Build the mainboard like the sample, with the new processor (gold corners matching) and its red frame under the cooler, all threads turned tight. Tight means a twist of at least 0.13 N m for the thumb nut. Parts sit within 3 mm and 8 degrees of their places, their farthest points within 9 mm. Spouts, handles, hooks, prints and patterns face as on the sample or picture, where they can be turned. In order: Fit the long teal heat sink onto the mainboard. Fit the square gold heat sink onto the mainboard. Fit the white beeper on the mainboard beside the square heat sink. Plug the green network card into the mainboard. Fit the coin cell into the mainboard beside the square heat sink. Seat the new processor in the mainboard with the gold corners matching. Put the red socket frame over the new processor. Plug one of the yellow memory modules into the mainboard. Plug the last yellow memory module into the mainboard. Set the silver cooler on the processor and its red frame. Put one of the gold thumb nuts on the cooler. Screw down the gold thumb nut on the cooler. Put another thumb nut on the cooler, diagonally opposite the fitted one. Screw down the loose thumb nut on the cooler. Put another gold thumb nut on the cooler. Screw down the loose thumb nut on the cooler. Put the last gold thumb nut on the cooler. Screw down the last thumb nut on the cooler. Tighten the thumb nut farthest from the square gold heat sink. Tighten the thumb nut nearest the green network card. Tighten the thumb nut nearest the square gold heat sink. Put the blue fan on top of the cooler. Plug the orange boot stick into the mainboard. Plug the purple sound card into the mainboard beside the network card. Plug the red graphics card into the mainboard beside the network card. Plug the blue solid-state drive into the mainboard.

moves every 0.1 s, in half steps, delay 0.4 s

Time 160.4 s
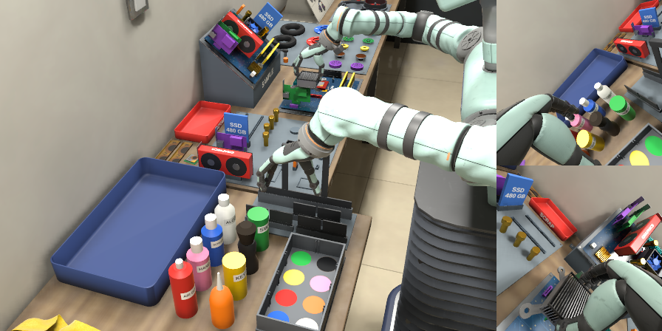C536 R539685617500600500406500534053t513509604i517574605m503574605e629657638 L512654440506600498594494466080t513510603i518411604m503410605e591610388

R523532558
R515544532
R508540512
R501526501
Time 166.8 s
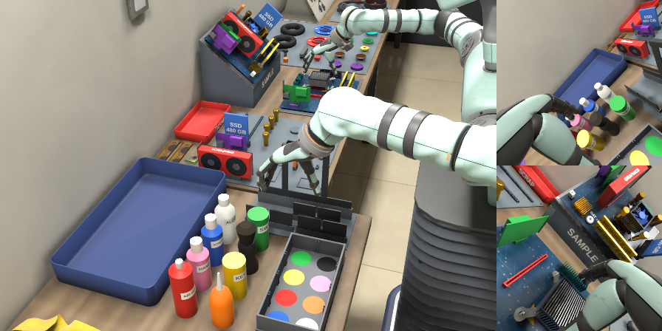C536 R551697647500600502406500533081t512490603i520589604m506589605e647657639 L512654440506600498594494466080t513510603i518411604m503410605e591610388

R466448451500490500500t500512500i500489500m500488500
R450472432500488500500t500513500i500489500m500488500
R443490420500486500500t500506500i500489500m500488500
R441498416500484500500t500503500i500495500m500495500
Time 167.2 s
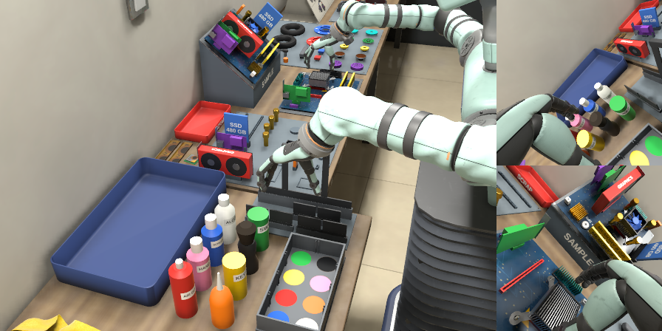C536 R550690646500600502405500533062t512503605i520576606m506579605e646654639 L512654440506600498594494466080t513510603i518411604m503410605e591610388

R439502414499484501500t500503500i500496500m500494500
R439502414499484501500m500496500
R441502416497484500500t501503499i500496499m500497499
R440502417499484501500t501500500i500499500m500499500
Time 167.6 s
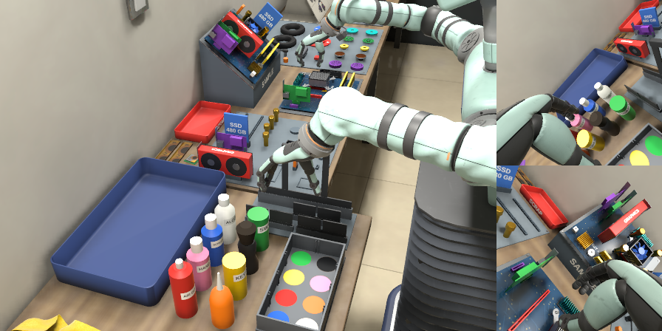C536 R540684632501600502403500524036t512516605i520563606m506566606e634655638 L512654440506600498594494466080t513510603i518411604m503410605e591610388

R443506420499484501500t500501500m500499500
R446510425499484501500
R460524443499488501500
R476540463499494501500
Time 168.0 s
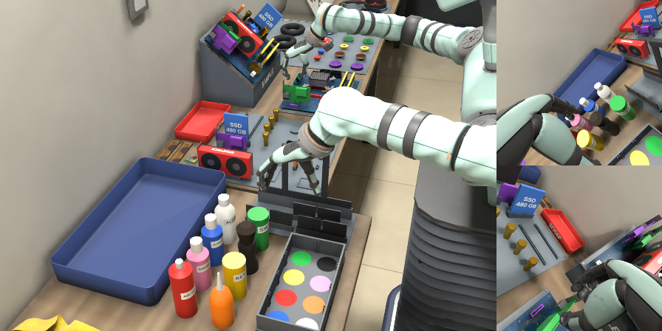C536 R526685614501600501401501512028t512519605i520559605m506560605e617660633 L512654440506600498594494466080t513510603i518411604m503410605e591610388

R489540482499496501500
R498530493
R503516500
hold
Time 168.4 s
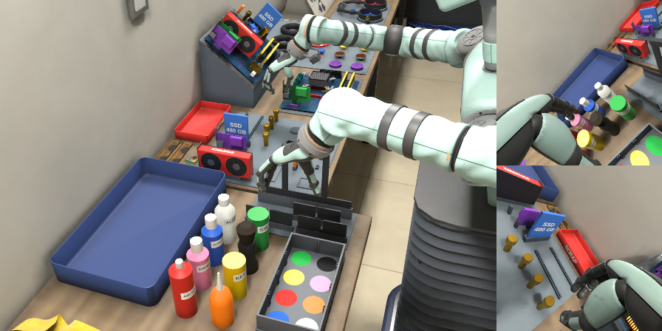C536 R514688598501600501400501501027t513519604i520559606m505559605e603664626 L512655440506600498594494466080t513510603i518411604m503410605e591610388

R501498501
hold
hold
hold
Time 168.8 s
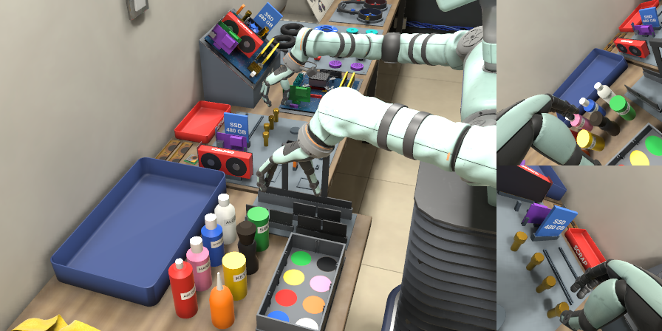C536 R512696595500600500400500499027t513520604i520559606m505559605e602668624 L512654440506600498594494466080t513510603i518411604m503410605e591610388

R504496501
hold
R503498503
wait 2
R503506500
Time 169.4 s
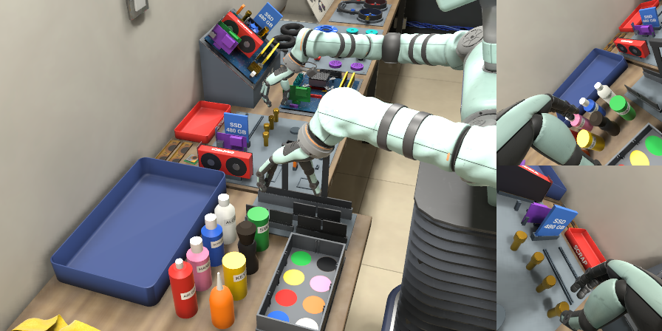C536 R512696595500600500400500499027t513520604i520559606m505559605e602668624 L512654440506600498594494466080t513510603i518411604m503410605e591610388

R503516500
R501520501
R501522501
R503518500
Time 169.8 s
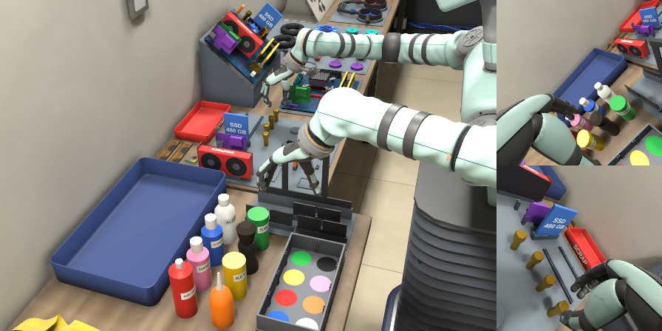C536 R512696596500600500400500499027t513520604i520559606m505559605e602668624 L512654440506600498594494466080t513510603i518411604m503410605e591610388

R501512499
R501506499500502500500
hold
hold
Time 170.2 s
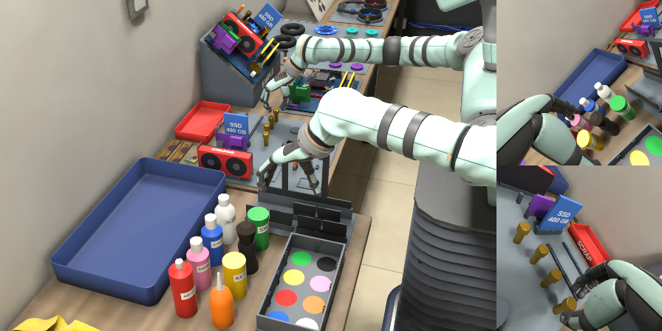C536 R512701596500600500400500499027t513520604i520559606m505559605e603671623 L512654440506600498594494466080t513510603i518411604m503410605e591610388

Rt500503500i500496500m500497500
Rt500505500i500494500m500495500
Ri500494500m500495500
Rt500504500i500494500m500495500
Rt500504500i500494500m500495500
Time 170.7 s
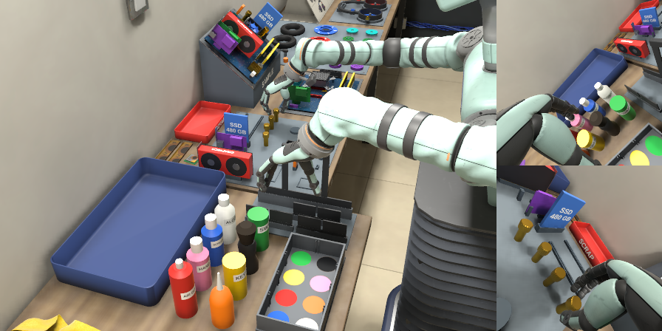C536 R512703596500600500400500500027t513520604i520559606m505559605e603672623 L512654440506600498594494466080t513510603i518411604m503410605e591610388

Rt500504500i500494500m500495500
Rt500499500i500493500m500499500
Rt500501499i500495499m500498499
Rt500508498m500496498
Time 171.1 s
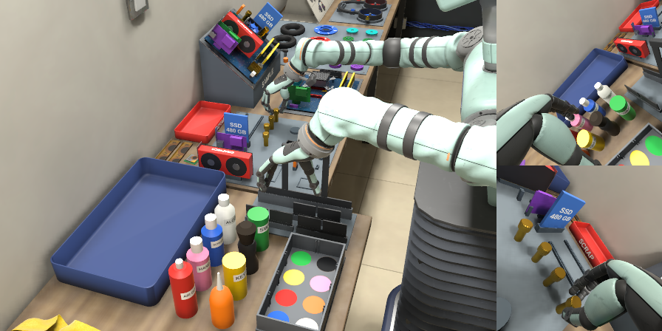C536 R512703596500600500400500500017t513524604i520553606m505554605e603672623 L512654440506600498594494466080t513510603i518411604m503410605e591610388

Rt501515496i499496497m500494497
R501494501
R503480500i498495498m499494498
R504460501
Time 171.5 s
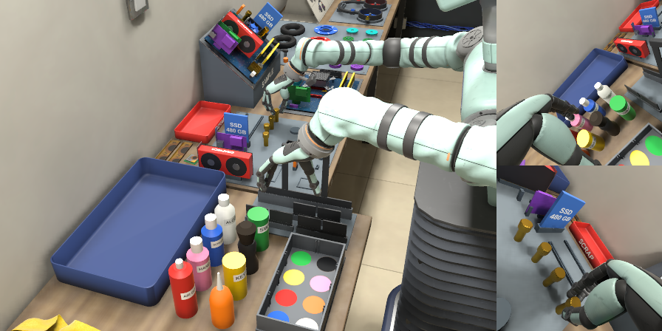C536 R512703596500600500400500500013t513524605i520547606m506551606e603672623 L512654440506600498594494466080t513510603i518411604m503410605e591610388

R506440502500498500500
R510426506500494500500m500493497e496472507
R527432521500488500500
R543444536500480500500t502513496i499493498m500492497
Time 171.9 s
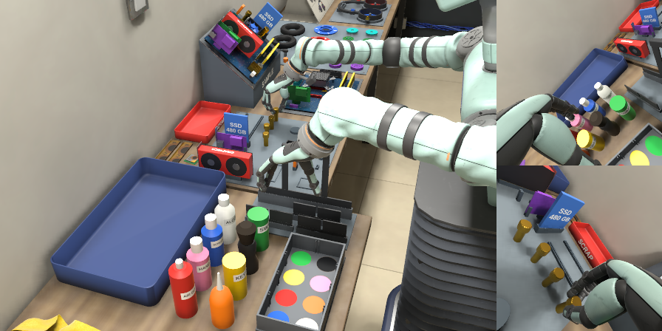C536 R512701596500600500400500500010t513526604i520547605m506551605e603671623 L512654440506600498594494466080t513510603i518411604m503410605e591610388

R557460550500472500500t502515495i499492497m499492496
R564474557500466500500t502517494m499491496
R567480560499466499500
R569480558499466499500i498493497
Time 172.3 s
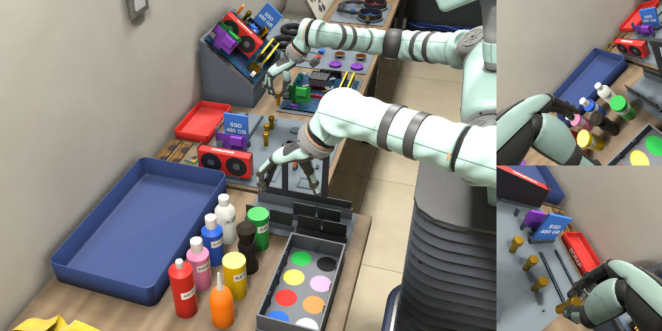C536 R515688598500600500400500495010t513526604i520547606m505551606e604665626 L512655440506600498594494466080t513510603i518411604m503410605e591610388

R569480558500464500500
R569478558500464500500
R569478558499466499500
R569482558500466497500e539492508
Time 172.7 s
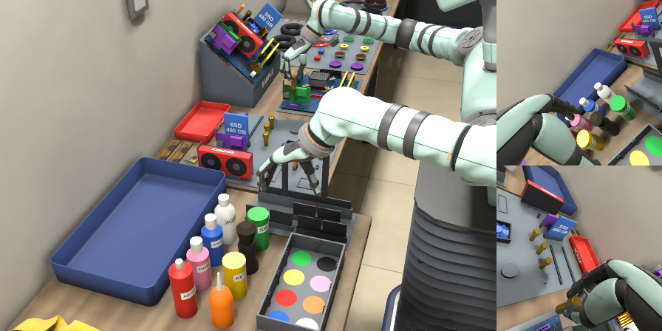C536 R528681609500600500404500472009t513527604i521546605m505551605e617661633 L512654440506600498594494466080t513510603i518411604m503410605e591610388

R566492555501468499500
R558506549500470500500
R546532538499476499500
R531554528500484497500
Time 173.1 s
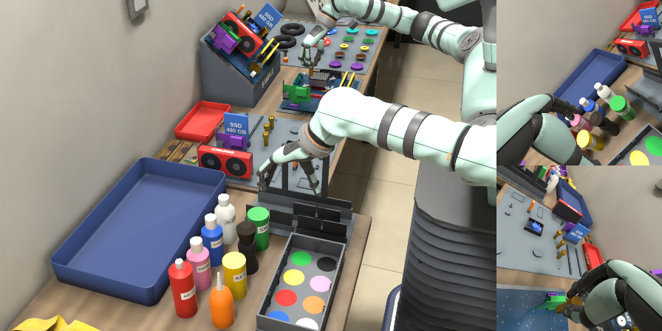C536 R542677622499600500414499448009t513527604i520546605m505551605e630658638 L512654440506600498594494466080t513510603i518411604m503410605e591610388

R518560516501492499500t501513496i498494498
R509556505t501512496i498495498m500493497
R504542498t501511497
R503526497
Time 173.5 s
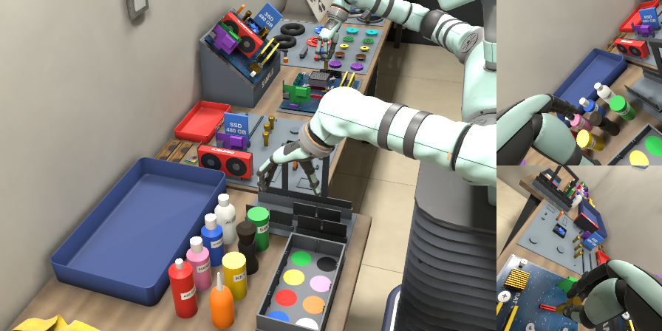C536 R554679633499600500428499431009t513527604i520546605m505551605e637658638 L513654440506600498594494466080t513510603i518411604m503410605e591609388

R501510499i499495498
hold
hold
hold
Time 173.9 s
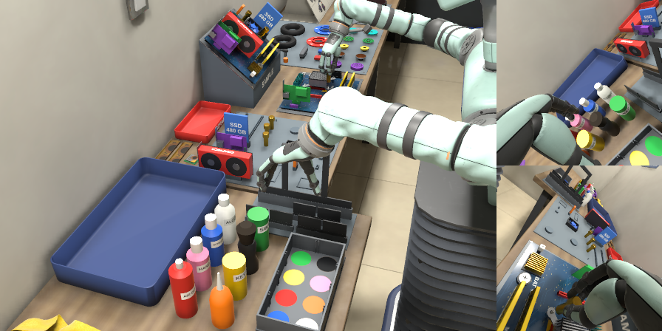C536 R557692635500600500430500428009t513527604i520547605m505551605e640664637 L512654441506600498594494466080t513510603i518411604m503410605e591609388

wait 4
R501502499500498500500
R501506499
R501506499t500512496
R501506499
